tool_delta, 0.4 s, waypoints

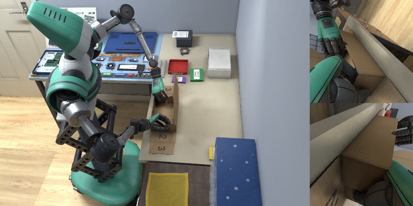R -47 1336 1061, 83 55 -10, 7 7 100, 0, tips 17 39 124, 28 51 125, 4 51 124, -12 49 121, -28 49 109. L -73 1332 1280, 36 93 -9, 23 1 97, 0, tips 14 -38 125, 19 -53 126, 4 -52 124, -13 -50 123, -28 -49 109. Base. Camera 2170, -6 73 68, 100 9 0

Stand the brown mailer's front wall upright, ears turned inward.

R508499503500499499500t502530486i491485492m500495497r500498499l500501501 L497503457502505486511t500507500i498490500m500492500r500491500l500491500 B500500500
